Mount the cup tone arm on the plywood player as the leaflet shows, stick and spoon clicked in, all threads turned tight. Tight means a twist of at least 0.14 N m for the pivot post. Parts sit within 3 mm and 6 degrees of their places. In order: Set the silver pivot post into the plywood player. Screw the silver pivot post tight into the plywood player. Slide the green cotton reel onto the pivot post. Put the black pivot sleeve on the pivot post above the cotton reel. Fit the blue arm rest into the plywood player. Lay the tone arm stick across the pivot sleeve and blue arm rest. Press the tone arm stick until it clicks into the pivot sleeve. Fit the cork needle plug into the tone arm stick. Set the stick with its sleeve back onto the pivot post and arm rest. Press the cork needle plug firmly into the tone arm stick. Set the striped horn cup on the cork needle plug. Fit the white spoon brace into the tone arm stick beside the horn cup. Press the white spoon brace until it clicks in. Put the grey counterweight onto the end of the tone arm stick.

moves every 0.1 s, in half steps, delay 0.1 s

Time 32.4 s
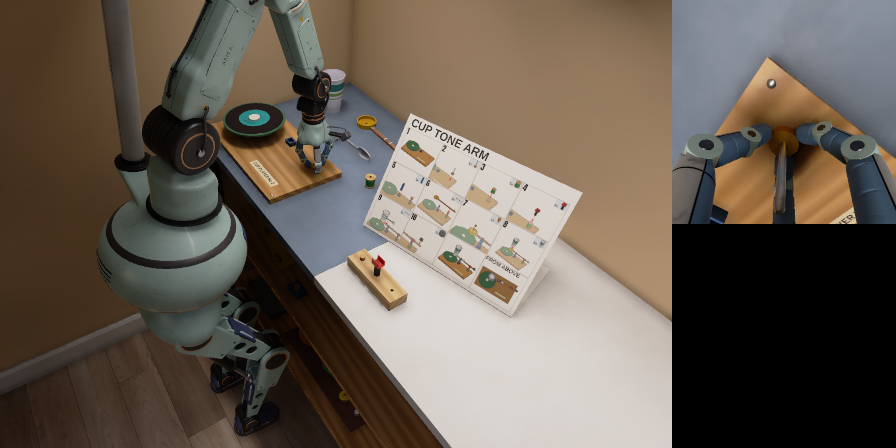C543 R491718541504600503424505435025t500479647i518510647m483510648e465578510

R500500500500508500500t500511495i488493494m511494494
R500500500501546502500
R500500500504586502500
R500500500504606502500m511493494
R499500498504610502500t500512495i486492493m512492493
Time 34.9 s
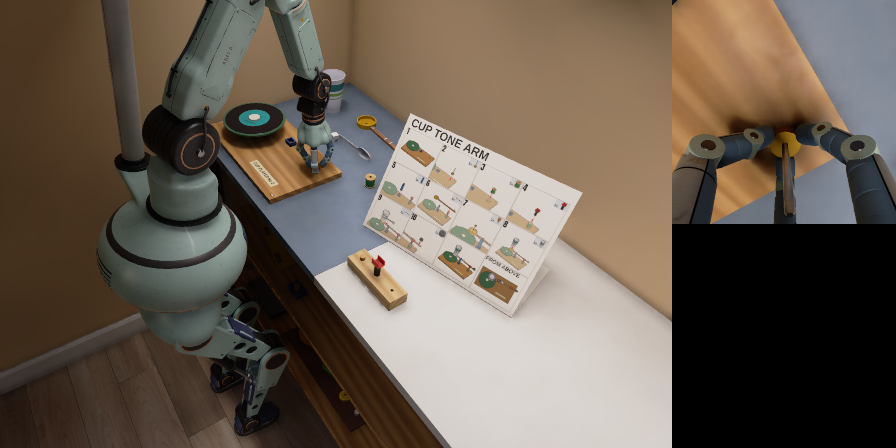C543 R491719541504600503580499440022t500481646i517510647m485510646e466578510

R500498500504608502500
R500498500504608502500
R500498500504610502500
R500498500504604502500
R500498500503566500500
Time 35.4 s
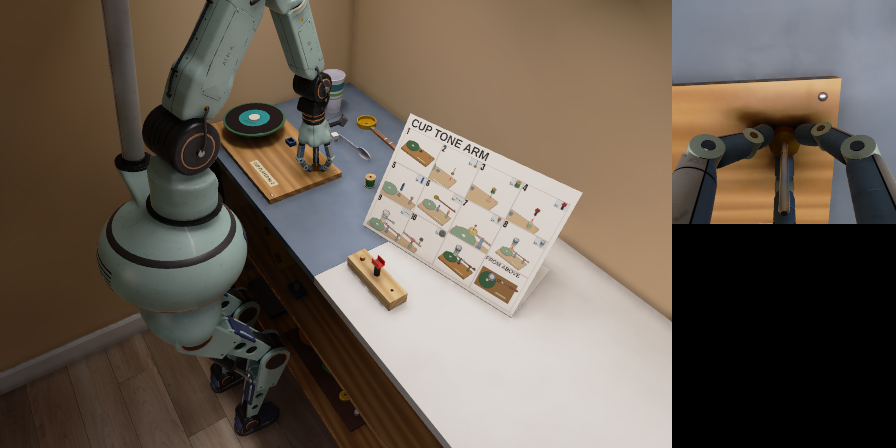C543 R491719541504600503491504400022t500481647i517510647m484510646e466578510

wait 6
R500496500
hold
hold
Rt500507497i491495496m508495496
Rt500500501i499500500m501500500
Rt500498500i502501500m498501500
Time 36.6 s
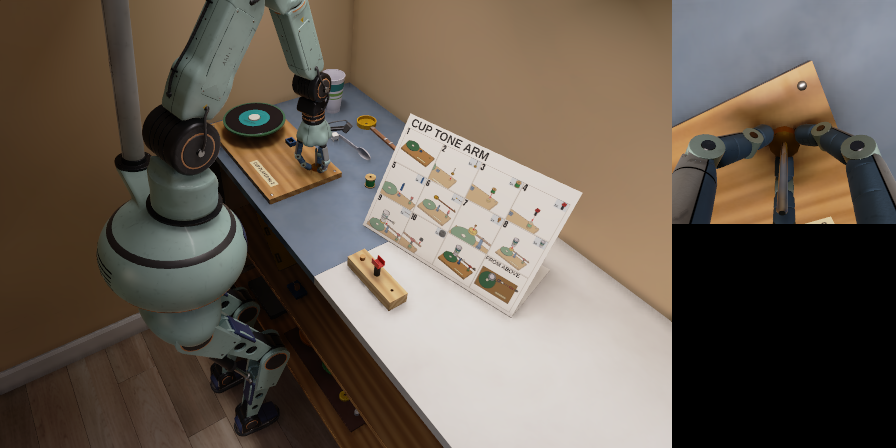C543 R491719541504600504463505407022t500481647i517510647m484510646e466578510

Rt500496500i504502500m496502500
Rt500496499
hold
Rm498501500
Rt500499500
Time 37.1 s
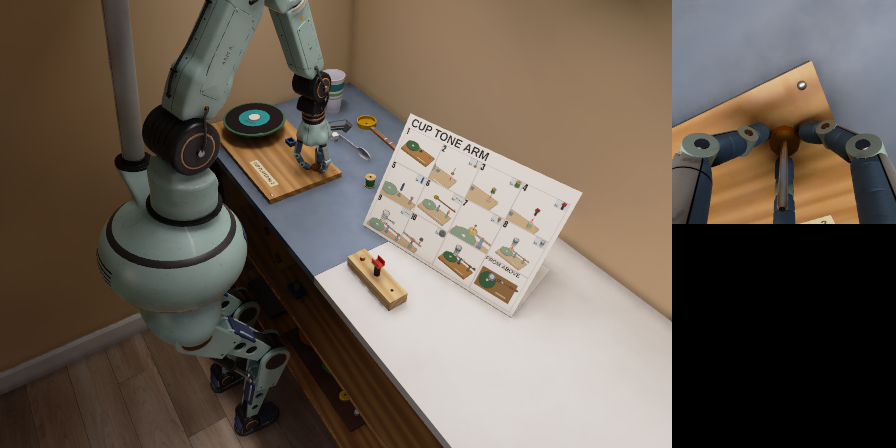C543 R491718541504600504463505407032t500476647i521512647m480512647e465578510

R499500498497476500500
R499500498496432498500m499500500
R500500500496402498500
R500500500496394498500
R500500500496392498500
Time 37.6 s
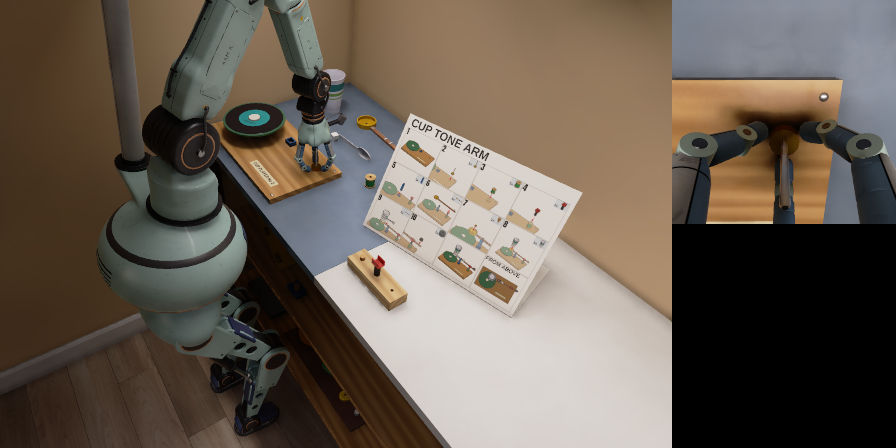C543 R491718541504600503516502401033t500475647i521512647m479512647e465578510

R500500500496392498500
R500500500496390498500
R500500500496390498500
R500500500496390498500
R500500500496390498500
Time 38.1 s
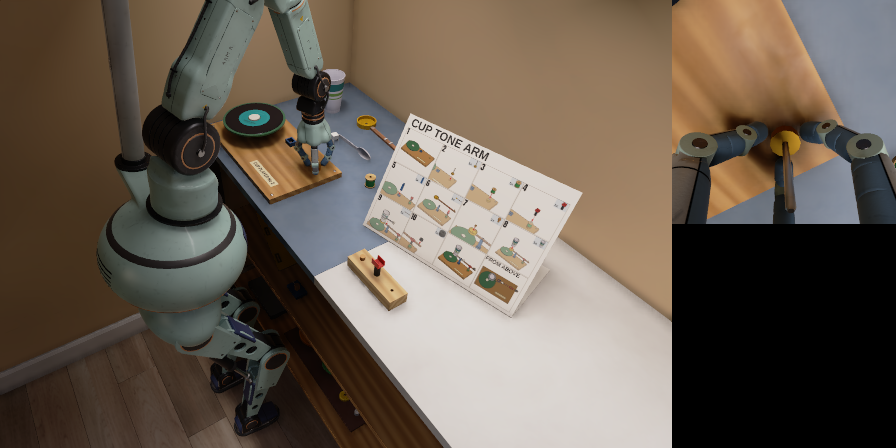C543 R491718541504600503593497463033t500475647i521512647m478512647e465578510

R500500500496392498500
R500500500496390498500
R500500500496392498500
R500500500496390498500
R500500500496392498500
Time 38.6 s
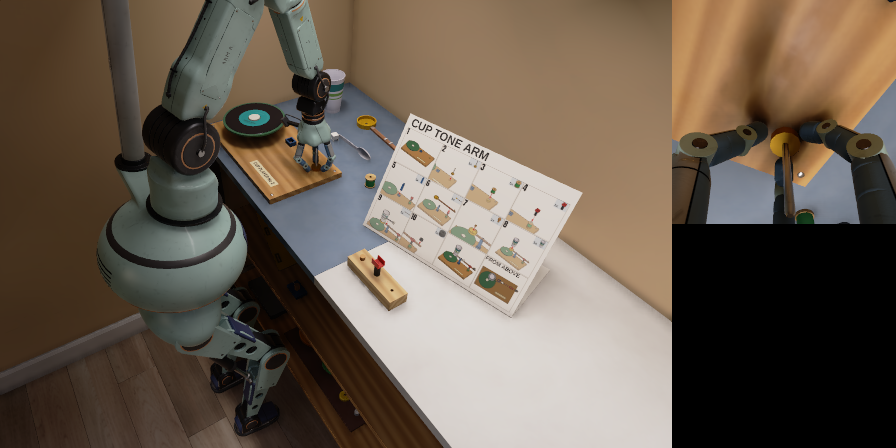C543 R491718541504600503585495553033t500475647i521512647m478512647e465578510

R501500502496392498500
R501500502495390496500
R500500500495390496500
R499500498496390498500
R500500500496392498500
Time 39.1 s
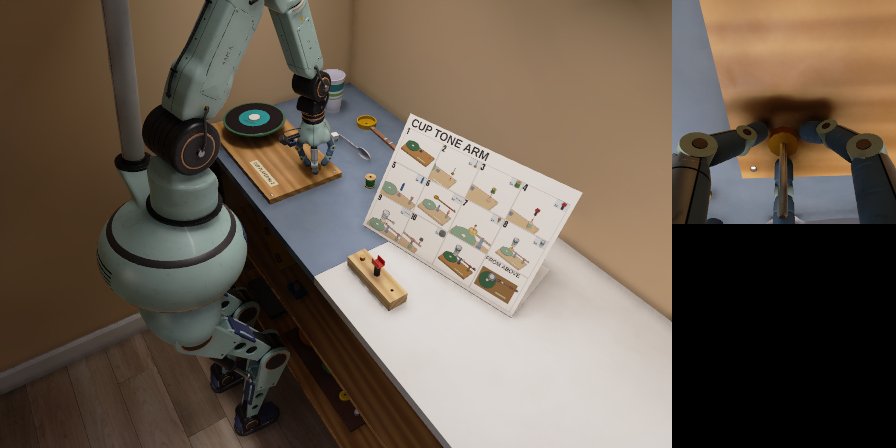C543 R491718541504600503488497599033t500475647i521512647m478512647e465578510

R500500500496390498500
R500500500496390498500
R500500500496390498500
R500500500496392498500
R500500500495392496500
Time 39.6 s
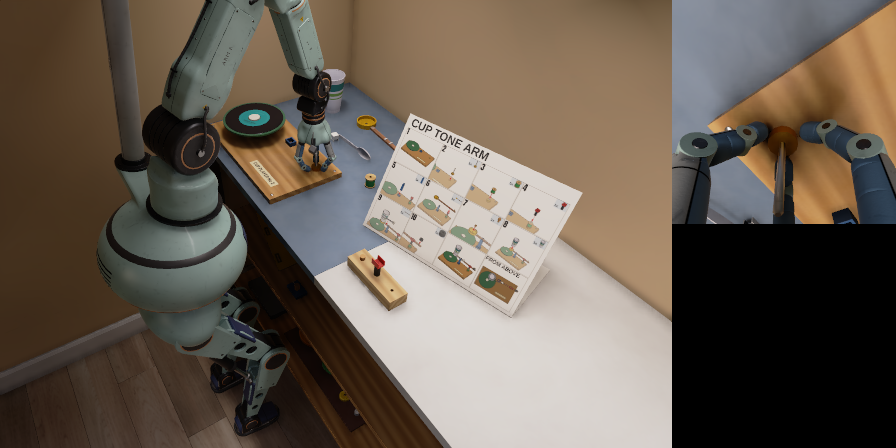C543 R491718541504600503409502541034t500475647i521512647m478512647e465578510

R500500500496390495500
R500500500496390498500
R502500499496390498500
R500500500497416500500
R500500500499460498500
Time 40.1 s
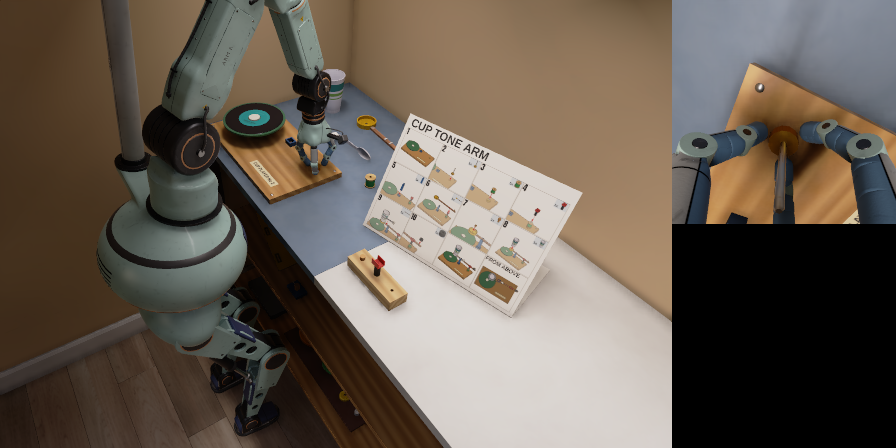C543 R491718541504600503417505445034t500475647i521512647m478512647e465578510

hold
hold
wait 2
R500502500
hold
hold
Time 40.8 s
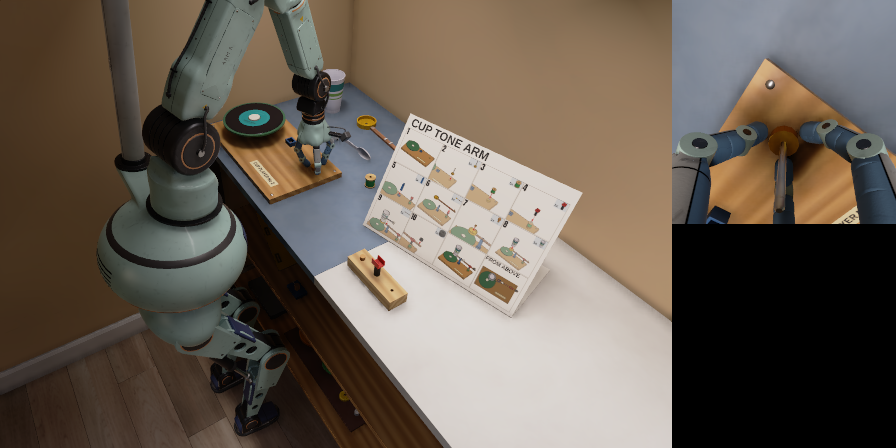C543 R491718541504600503423506437034t500475647i521512647m478512647e465578510

hold
Rt500506500i495497500m504498500
hold
Ri495497500m504498500
Rt500501500i495497500m505497500
Ri499499499
Rt500504499i495497498m503498499
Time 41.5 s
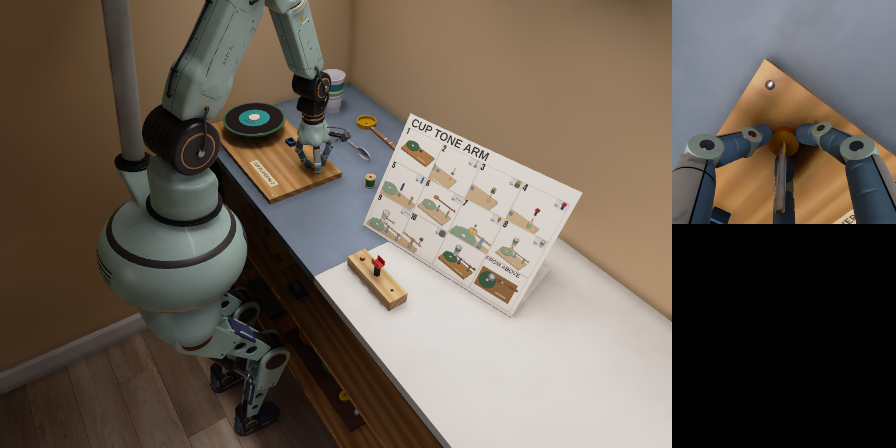C543 R491718541504600503423506437025t500479647i517510648m482510647e465578510

Rt500510496i489494494m509495495
Rt500512495i486492493m511494493
R500500500501524502500
R500500500502568503500
R500500500504598502500m510493495
R500500500504608502500t500511495m511492494
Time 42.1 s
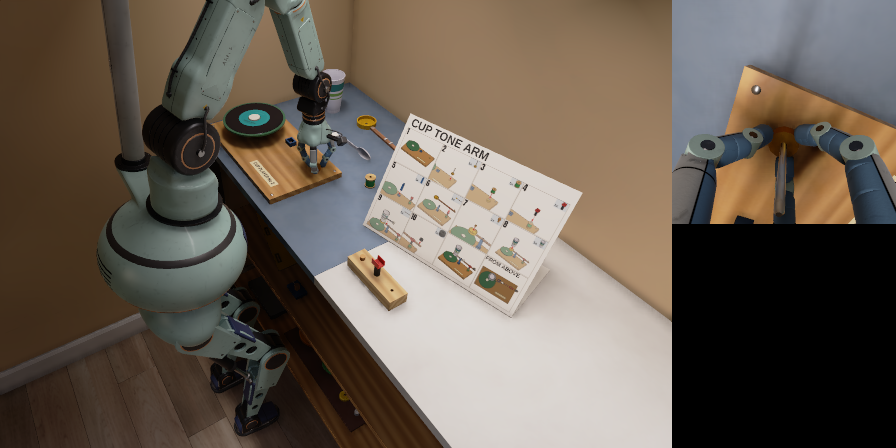C543 R491719541504600503410505457023t500480647i517509647m484510646e466578510

R500500500504610502500t500512494i485491492m513491493
R500500500504608502500t500513494i484490491m514491492
R498500501504608502500t500514494i483490491m515490492
R500500500505610504500m515490491
R500500500505610504500
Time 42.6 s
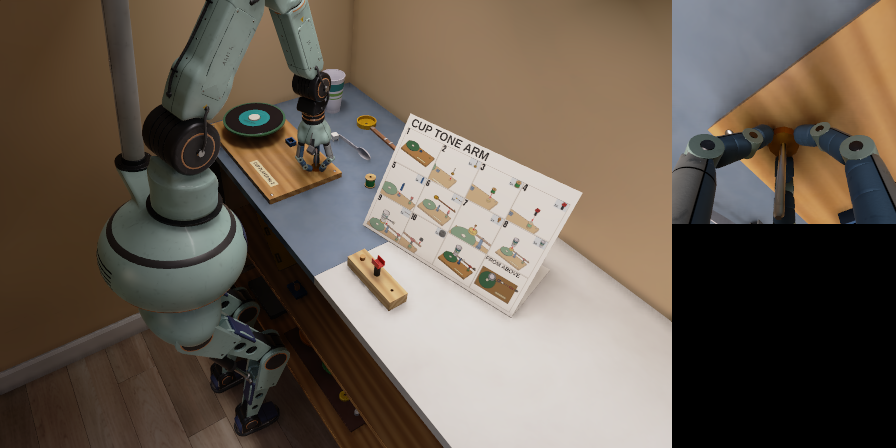C543 R491719541504600503422501562022t500481647i516509646m483510646e466578510

R500498500504610502500
R500498500504610502500
R499500498504608502500
R499500498504610502500
R498498501504610502500
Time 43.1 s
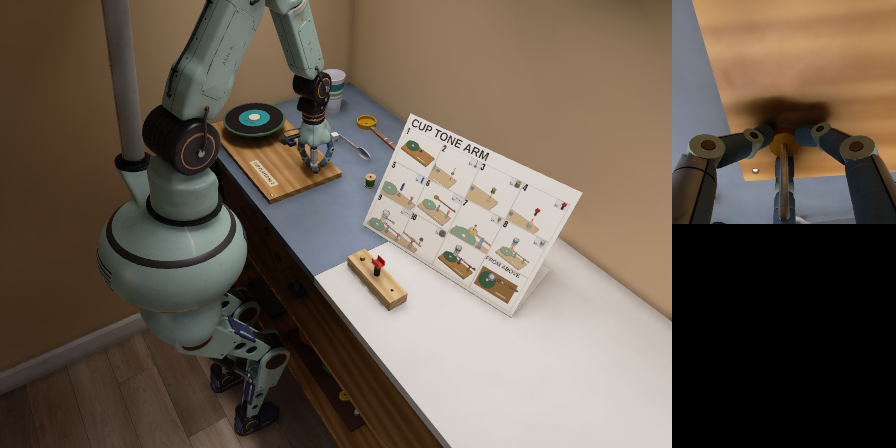C543 R491719541504600503503497600022t500481646i516510647m483510646e466578510

R500498500506608501500
R500498500506608501500
R500500500506610501500
R500500500504610502500
R500498500504608502500
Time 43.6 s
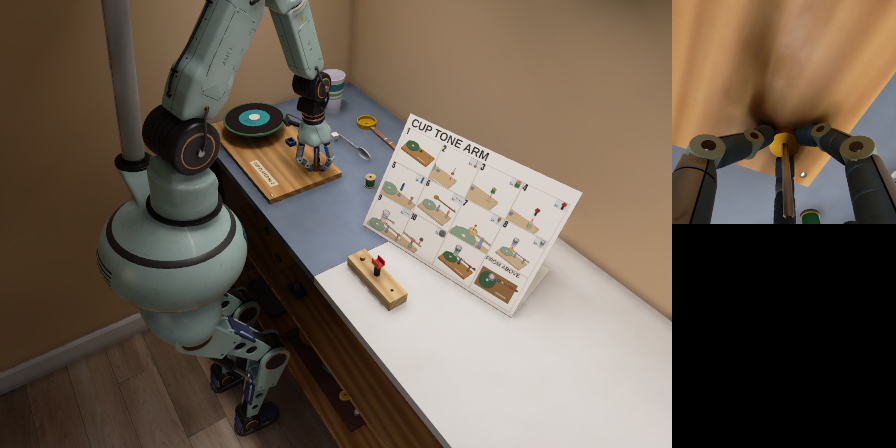C543 R491719541504600503592495539022t500482646i516510647m484511646e466578510

R500498500506610501500
R500498500506608501500
R500498500504608502500
R500498500504608502500
R499498498504608502500
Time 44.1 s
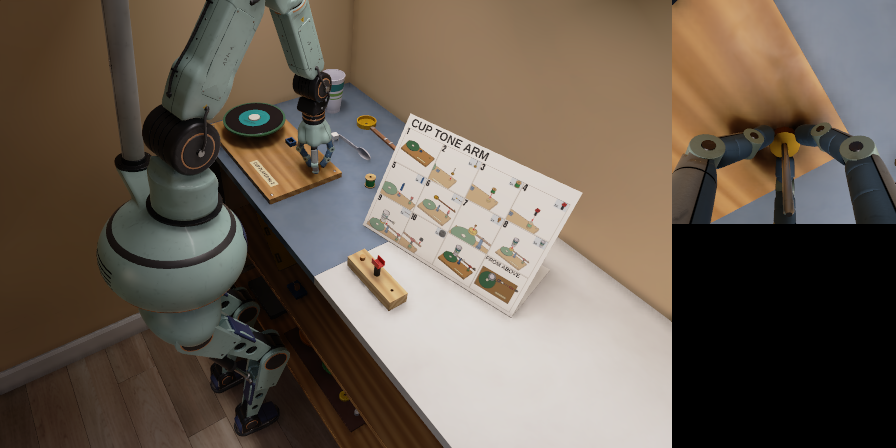C543 R491719541504600503581499442022t500482646i517510647m484511646e466578510

R499498498504610502500
R500498500504608502500
R500498500504608502500
R499498498504610502500
R499498498503584500500
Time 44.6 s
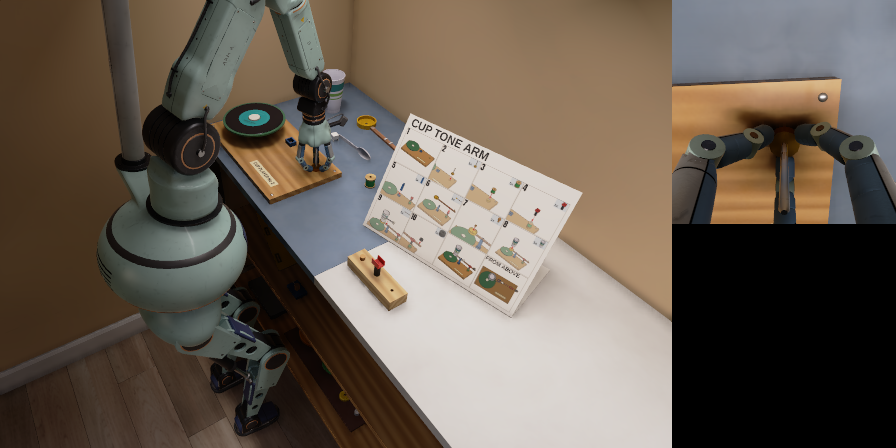C543 R491719541504600503492504400022t500481647i517510647m484510646e466578510

R500498500500542500500
Rm514489492
hold
hold
hold
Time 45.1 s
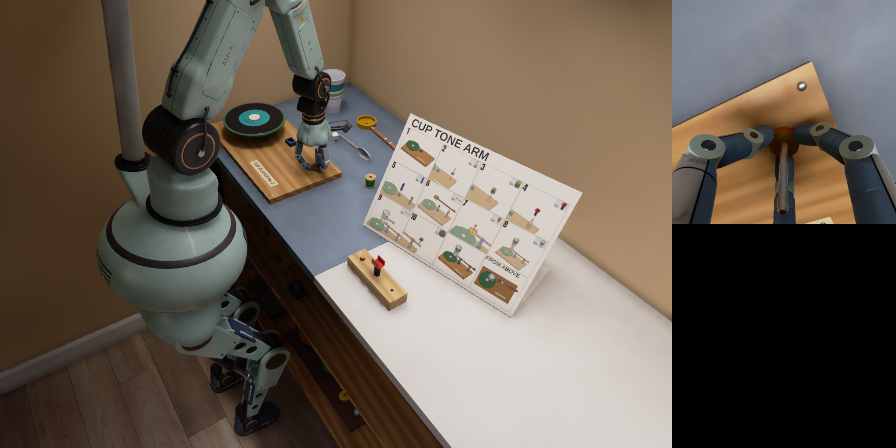C543 R491719541504600503464504407022t500481647i517510647m484510646e466578510

hold
R497496500
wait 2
Rt500510496i486492493m510491495
Rt500504499i495497498m504497498
Rt500499500i501501500m499501500
Rt500497500i503502500m497502500
R500498500t500495499i504502499m496502499
Ri504503499m495502500
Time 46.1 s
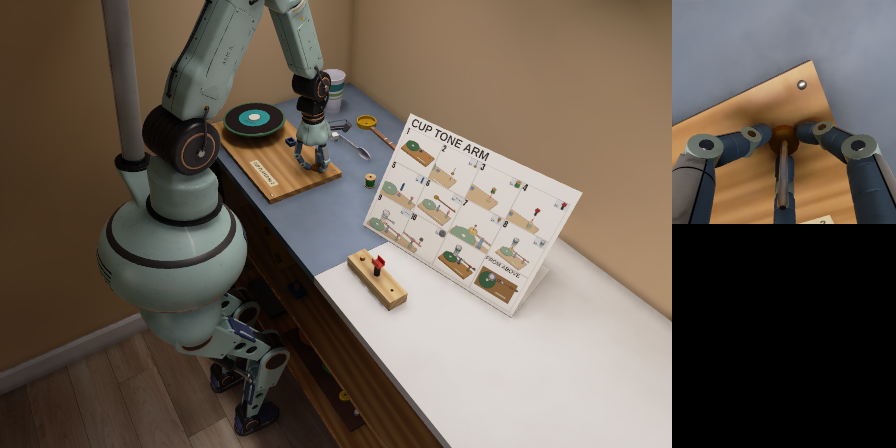C543 R491718541504600503464504407026t500479647i519511648m483511646e465578510

Ri503502499m497501500
Ri501501500
R500500500500492500500
R500500500500454500500
R500500500497412500500
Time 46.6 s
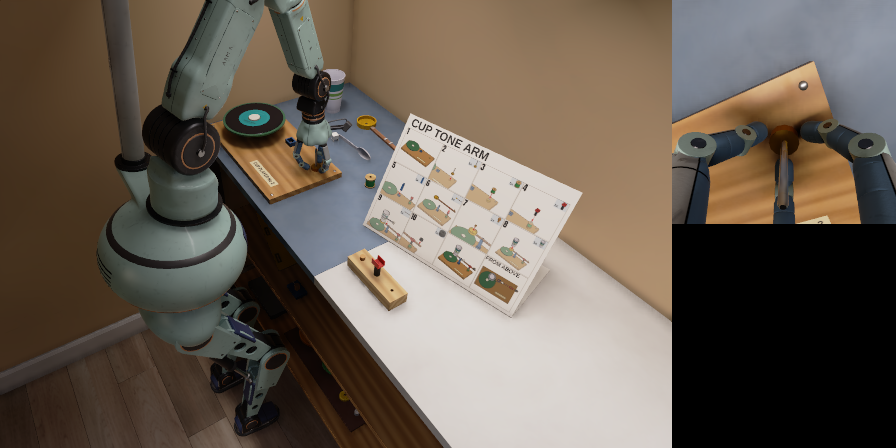C543 R491718541504600503470504405034t500475646i522513647m479512646e465578510

R500500500496394498500
R500500500496390498500
R500500500498390497500
R500500500498388497500
R500500500496390498500
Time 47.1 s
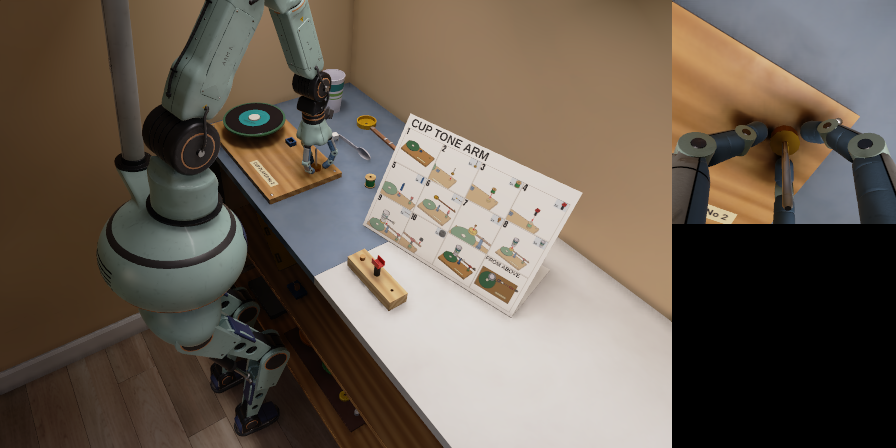C543 R491718541504600504564500423034t500475646i522513647m479512646e465578510

R500500500495390496500
R500500500495392496500
R500500500496390498500
R500500500496390498500
R500500500496390498500
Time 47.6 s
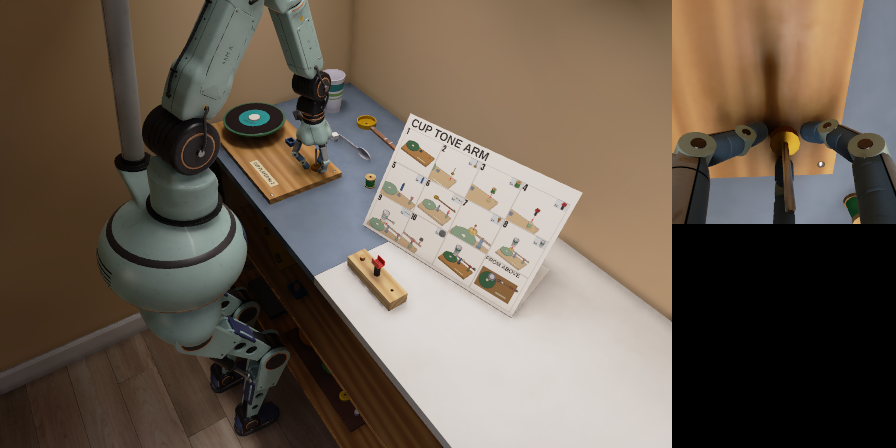C543 R491718541504600503599495516034t500475646i522513647m479512646e465578510

R500500500496390498500
R500500500496390498500
R500500500496390498500
R500500500496390498500
R500500500495390496500
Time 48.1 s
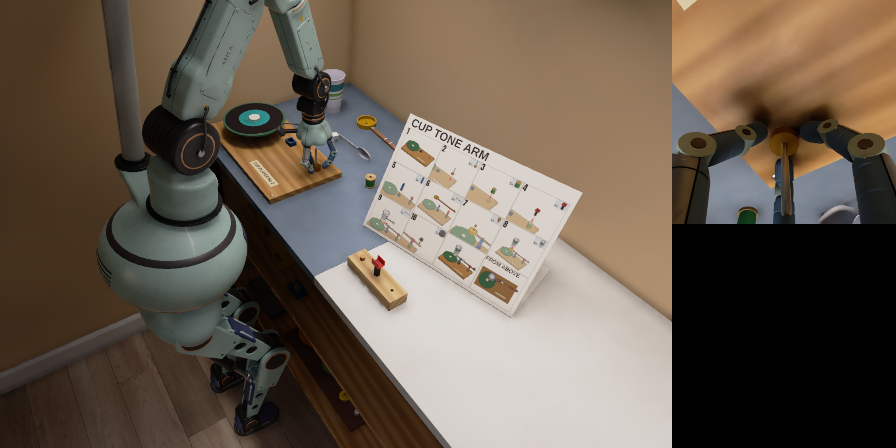C543 R491718541504600504545495589034t500475646i522513647m479512646e465578510

R500500500495398496500
R500500500497438500500
R500500500500478500500
R500500500500496500500
hold
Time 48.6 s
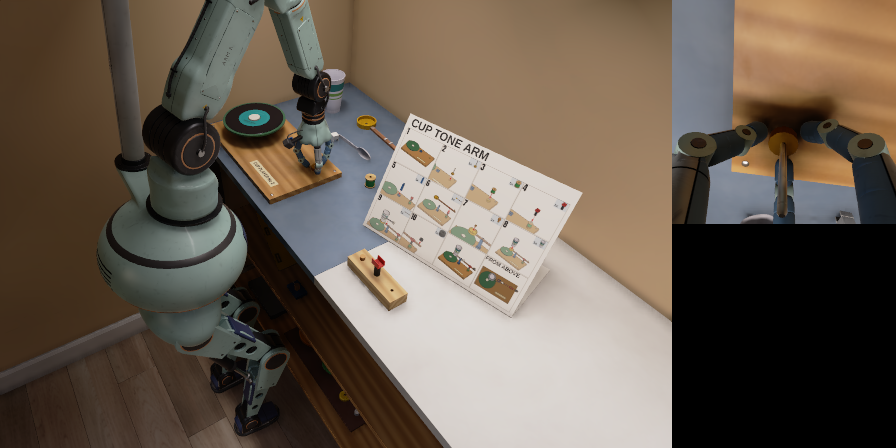C543 R491718541504600503477498597034t500475646i522513647m479512646e465578510

hold
hold
hold
R500502500
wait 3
Rt500505500i495497500m503498501
hold
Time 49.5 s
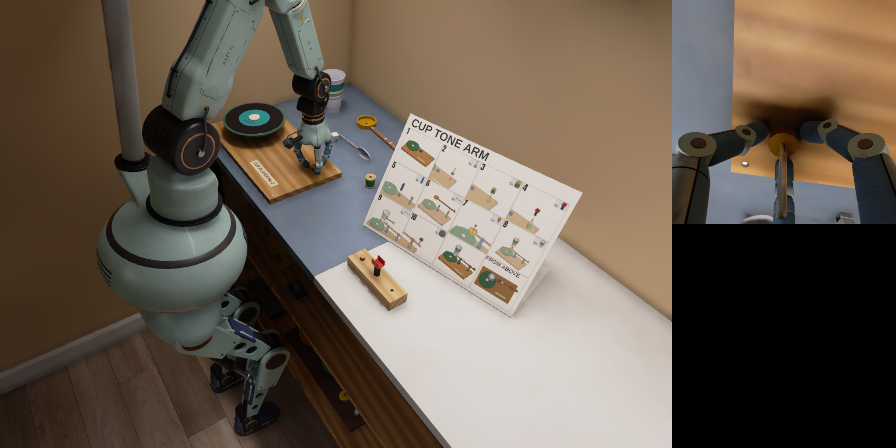C543 R491718541504600503477498597034t500475646i522513647m479512646e465578510

Rt500505500m504498500
Rt500505500i495497500m505497500
Rt500499500i495497500m501499500
Rt500501499i498499499m502499499
Rt500508497i491495495m510494495
Rt500514494i485492491m516490491
R500500500500524500500i485491491m517490491
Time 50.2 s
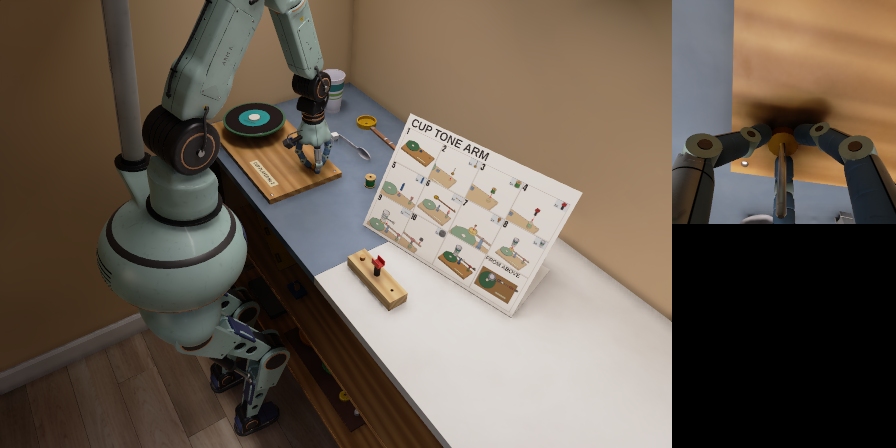C543 R491718541504600503477498597024t500479647i516509647m482511647e465578510

R500500500503566500500
R500500500504592502500m515490492
R500500500504602502500t500513494i484491491m516489491
R500500500504604502500t500514493i482490489m518488489
R500500500504602502500t500516493i480489488m520486488
